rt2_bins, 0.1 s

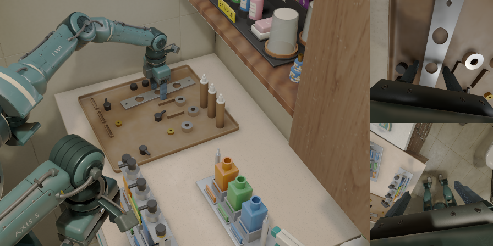R 416 -9 353, 0 0 -100, 0 -100 0, 110. L 134 781 17, 0 0 -100, 80 -60 0, 60. Base. Camera 750 -380 1063, -30 67 -67, 92 39 -2

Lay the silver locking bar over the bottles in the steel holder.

0 128 128 128 128 128 128 0 128 128 128 127 128 129 174 128 128 128
